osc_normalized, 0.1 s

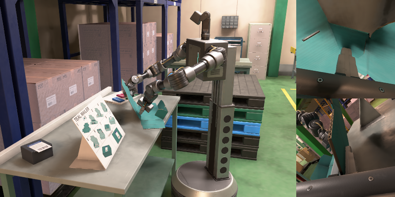R 598 -127 981, 14 99 0, 91 -13 -41, 3. L 555 63 898, 24 -55 -80, 66 -51 55, 0. Base. Camera 915 1908 1589, -21 -93 -30, -97 22 -1

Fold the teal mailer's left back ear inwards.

[0.000, 0.000, 0.000, 0.000, 0.000, 0.000, 0.99, -0.013, 0.049, 0.032, 0.036, -0.015, -0.014, 1.00, 0.000, 0.000, 0.000]
